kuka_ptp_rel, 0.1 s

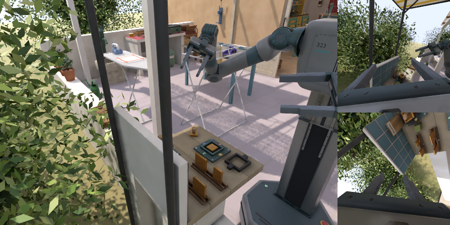R joints 16 52 27 134 -107 89 -22, 541 -415 1289, 80 31 -52, -56 70 -44, 70. L joints 35 18 -13 134 -118 72 17, 566 20 1322, 50 -86 -12, -81 -51 30, 128. Torso joints 861. Camera 1176 265 1583, -52 -70 -49, -79 61 -4

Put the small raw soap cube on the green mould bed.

R: PTP_REL {A1 -0.34, A2 -0.04, A3 -2.81, A4 -1.89, A5 -0.91, A6 -0.37, A7 -2.18}
